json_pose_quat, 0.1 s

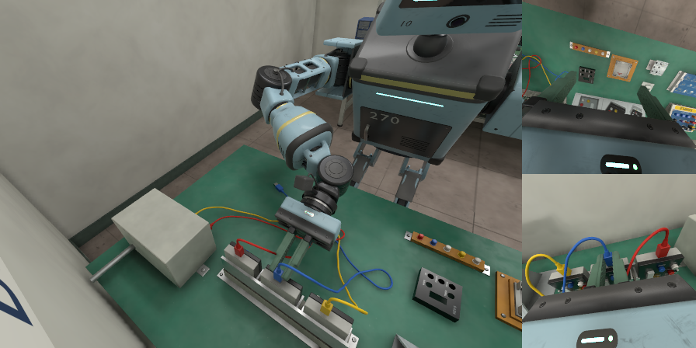R 758 -56 132, 94 -1 -33, -1 -100 0, 14. L 442 289 286, 0 0 -100, 0 100 0, 110. Base. Camera 936 49 536, -60 -46 -66, -58 81 -4
{"right": {"position": [0.758, -0.056, 0.132], "rotation": [0.001, 0.815, -0.005, 0.579], "gripper": 0.014}, "left": {"position": [0.442, 0.289, 0.286], "rotation": [0.001, 0.000, 1.000, 0.000], "gripper": 0.110}, "base": [0.000, 0.000, 0.000]}

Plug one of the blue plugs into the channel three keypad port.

{"right": {"position": [0.758, -0.056, 0.116], "rotation": [0.002, 0.818, -0.004, 0.575], "gripper": 0.000}, "left": {"position": [0.443, 0.289, 0.286]}}
